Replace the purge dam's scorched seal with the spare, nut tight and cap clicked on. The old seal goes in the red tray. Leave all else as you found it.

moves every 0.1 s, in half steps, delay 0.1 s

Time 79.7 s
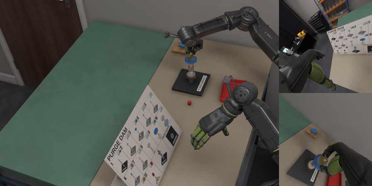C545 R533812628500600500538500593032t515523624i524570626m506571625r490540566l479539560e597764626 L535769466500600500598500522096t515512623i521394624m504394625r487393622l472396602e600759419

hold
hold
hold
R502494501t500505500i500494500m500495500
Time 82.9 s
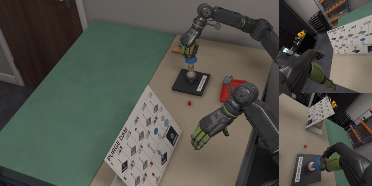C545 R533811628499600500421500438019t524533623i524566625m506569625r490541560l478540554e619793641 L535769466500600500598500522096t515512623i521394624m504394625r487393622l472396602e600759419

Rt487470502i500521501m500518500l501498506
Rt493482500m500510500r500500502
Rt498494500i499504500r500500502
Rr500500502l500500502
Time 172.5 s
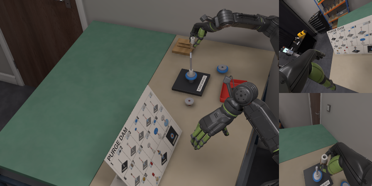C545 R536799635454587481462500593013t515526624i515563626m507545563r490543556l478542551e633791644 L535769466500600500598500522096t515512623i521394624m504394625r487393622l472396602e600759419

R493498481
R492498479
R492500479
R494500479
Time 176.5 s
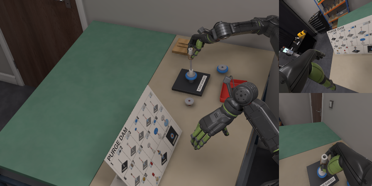C545 R533811628454587481462500593013t515526624i516563626m507545563r490543556l478542551e633790644 L535769466500600500598500522096t515512623i521394624m504394625r487393622l472396602e600759419

R505544497
R503560499
R503564499t502512497e514504502
R504556499e510504501
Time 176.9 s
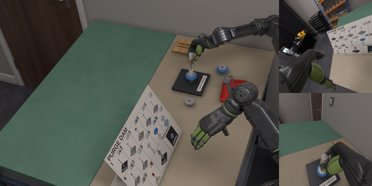C545 R533822628454587481462500593013t515526624i516563626m507545563r490543556l478542551e636790644 L535769466500600500598500522096t515512623i521394624m504394625r487393622l472396602e600760419

R504538499e506504502
R503522499e502502501
R503508497e502500501
hold
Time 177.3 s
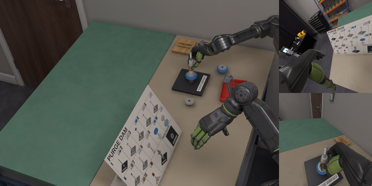C545 R533830628454587481462500592013t516526624i516563625m507545563r490543556l478542551e637791644 L535769466500600500598500522096t515512623i521394624m504394625r487393622l472396602e600759419

hold
hold
Rt501506499i500494499
R503496499502498501500t499500500i500500501
Rt500498500i500502500
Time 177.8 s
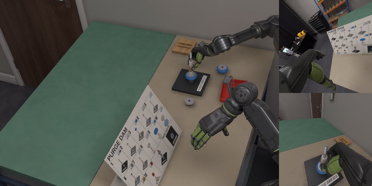C545 R533830628454587481461500592014t516526624i515564626m507545563r490543556l478542551e637791644 L535769466500600500598500522096t515512623i521394624m504394625r487393622l472396602e600759419

R504496499t500496500i500504499
R511492504t500490500i500512499m500500502r500499502l500499501
R525484508t500481500i500522500m500499506r501496504l501497503
R552474516t500486500i500518500r500499505l501498505
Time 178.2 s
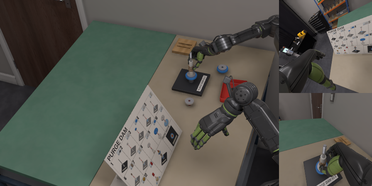C545 R535828629454587481461499592031t515515625i515578626m507544566r490542558l478540552e640791644 L535769466500600500598500522096t515512623i521394624m504394625r487393622l472396602e600759419

R570470524i500509500m499500506r500499503
R564474522m499500506r500501504l500500502
R544482514500502500500r500500504l500500502
R520490504
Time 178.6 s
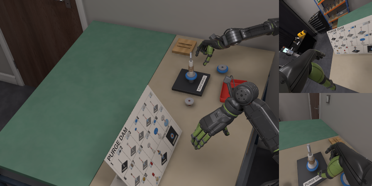C545 R548824634453587481462499592043t515507624i515587626m506544573r490541563l478539556e653790642 L536769466500600500598500522096t515512623i521394624m504394625r487393622l472396602e600759419

Rr500500502l501500502
hold
R503498499r500499501l500500502
hold
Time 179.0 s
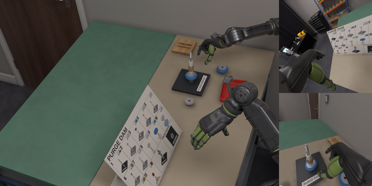C545 R548824634454587482462499593043t515507624i515587626m506544574r490541565l479539558e654790642 L535769466500600500598500522096t515512623i521394624m504394625r487393622l472396602e600759419

Rt499498500i501503500m500500504l500500501
Rt499492501i503509501m499505523
Rt500486500i506515500m499523542
Rt500485498i507515498m500554543r500500501
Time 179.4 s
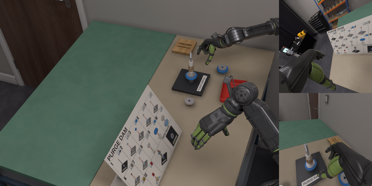C545 R548824634454587482462499593068t515496625i520600626m505557610r490540565l478539559e654790642 L535769466500600500598500522096t515512623i521394624m504394625r487393622l472396602e600759419

Rt500489498m501552526
Rm501535507
Rm501516500
hold
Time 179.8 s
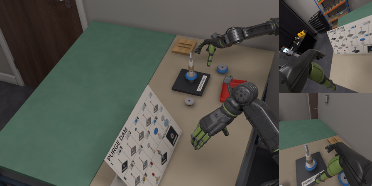C545 R548824635454587482462499593096t515488623i523606624m506604625r490540566l479539559e654790642 L535769466500600500598500522096t515512623i521394624m504394625r487393622l472396602e600759419

hold
R506496487501496498500t500511502i500495501m500494500
R513496471502492494500t500517502i500488501m500488500
R523494446503488490500t500515501i500487501m500488500
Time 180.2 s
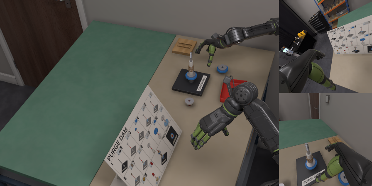C545 R549823632456588481459500591087t515498625i523599626m506599625r490540566l478539559e654790642 L535769466500600500598500522096t515512623i521394624m504394625r487393622l472396602e600759419

R531494426506482487500t500509500i500489500m500488500
R536494413509478484500t500501500i500499500m500498500e487498502
R534496406510476480500t500507500i500496500m500495500r500500498l500500499e467500506
R520504408510474480500t500501500i500501500m500499500r500500499l501500500e445500508
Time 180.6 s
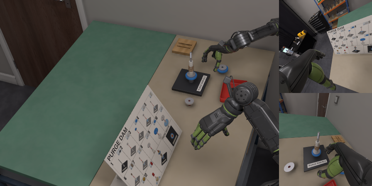C545 R558823612471594481444499583067t515508625i523589626m506589625r490540565l478539559e651789643 L535769466500600500598500522096t515512623i521394624m504394625r487393622l472396602e600760419

R500510414512472481500t500505500i500498500m500497500e422498509
R473520425514472481500t500498500i500497500m500498500r500500501l500500501e396500505
R449530436514474481500t500501500i500499500e382506501
R429538453514476483500t500498500i500498500
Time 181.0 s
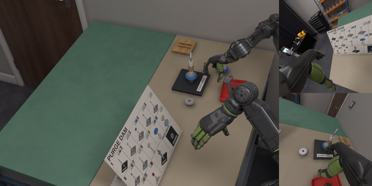C545 R553828599485598487430499572064t515508625i523588626m506587625r490540566l479539560e630789643 L535769466500600500598500522096t515512623i521394624m504394625r487393622l472396602e600759419

R416540466513476485500t500502500i501500500m500498500
R412542473514478488500t501507500i500497500m500496500r500500498l501501498
R413542475513480492500t500498500i500501500m500500499r499500500l501500500
R427548479511484493500i500500499m500502500r500500501
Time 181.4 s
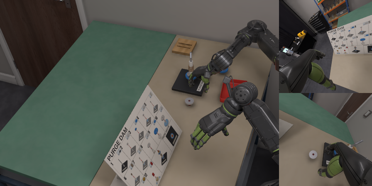C545 R535837592497600495419500559059t515512625i524586626m506584625r490540565l479539559e608793638 L535769466500600500598500522096t515512623i521394624m504394625r487393622l472396602e600759419

R444552485510486495500r500500501
R469544492t500498499
R490532499i500500501
R502514501i500500501
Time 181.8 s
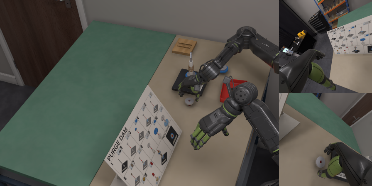C545 R527847590500600500416500554065t515507624i524587625m506587625r490540566l479539560e601797634 L535769466500600500598500522096t515512623i521394624m504394625r487393622l472396602e600759419

R503502499
R503498499
hold
hold
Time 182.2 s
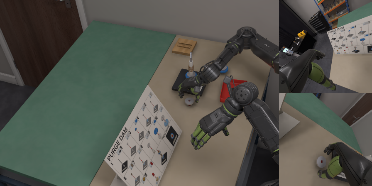C545 R527848590500600500416500554065t515506624i524587626m506587625r490540566l479539560e601797634 L535769466500600500598500522096t515512623i521394624m504394625r487393622l472396602e600759419

hold
hold
R502502501t500506501i500497500m500495500
R502510501
R500516500t500505500i500496500m500495500
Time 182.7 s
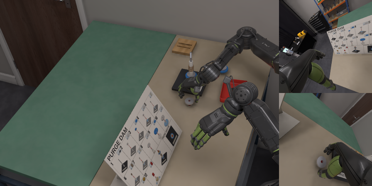C545 R527850590500600500416500554057t515511625i524584626m506583626r490540566l479539560e601797634 L535769466500600500598500522096t515512623i521394624m504394625r487393622l472396602e600759419

R500518500t500503500i500496500m500495500
R500516500t500503500i500496500m500495500
R503510499t500503500i500496500m500495500
Rt500504500i500495500m500495500
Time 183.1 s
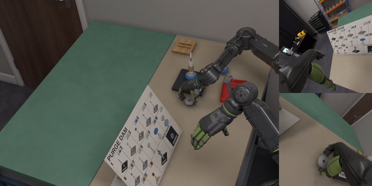C545 R527853591500600500416500554048t515515625i524579626m506577626r490540566l479539560e601798634 L535769466500600500598500522096t515512623i521394624m504394625r487393622l472396602e600759419

R503498499t500504500i500495500m500495500
Rt500504500i500494500m500495500
Rt500504500i500494500m500495500
Rt500500499i500494500m500497500
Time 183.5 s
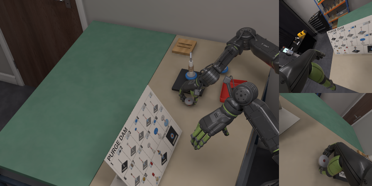C545 R527853591500600500416500554039t515518625i524572626m506572626r490540566l479539560e601798634 L535769466500600500598500522096t515512623i521394624m504394625r487393622l472396602e600759419

Rm500500499
Rt500506499i500498499m500498499
Rt501512499i499497499m500496499r500500497l500500498
hold
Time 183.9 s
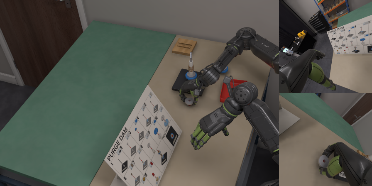C545 R527853591500600500416500554038t515519624i524572626m506571625r490540565l479539559e601798634 L535769466500600500598500522096t515512623i521394624m504394625r487393622l472396602e600759419

R503494499t501509499r500500497l501500497
R503486499i500495499m500495499r500500497
R503472499m500495498r500500497l501501497
R509448505r500500497
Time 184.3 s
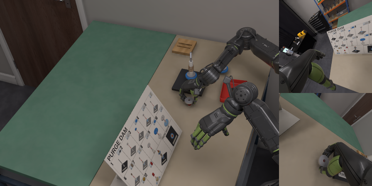C545 R527851591499600500416500554037t515519624i524572626m506571625r490540562l479539556e601798634 L535769466500600500598500522096t515512623i521394624m504394625r487393622l472396602e600759419

R521430515t500509499r500500497l500500498
R536420532t500510499r500501497l500500498
R550420549l500500498
R559424558501498498500t501511498i499495499m500495499r500501498l500501498
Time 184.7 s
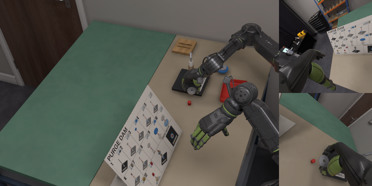C545 R533835598499600500416500554037t515519625i524571625m506571625r490541558l479540553e610793639 L535769466500600500598500522096t515512623i521394624m504394625r487393622l472396602e600759419

R561426561t501512498
R558426562i499494499m500494499r499501499l500501499
R554426563m500494498l500501499e571494514
R546424567r500501499e560502508
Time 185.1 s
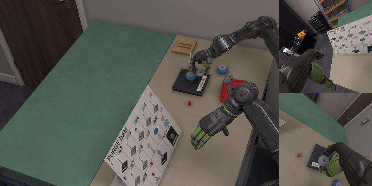C545 R545819612500600500415500553037t515519625i524571626m506571625r490542557l478541551e627789643 L535769466500600500598500522096t515512623i521394624m504394625r487393622l472396602e600759419

R536426572r500501499e547504504
R517434574e525502501
R497444570e500502500
R474460549
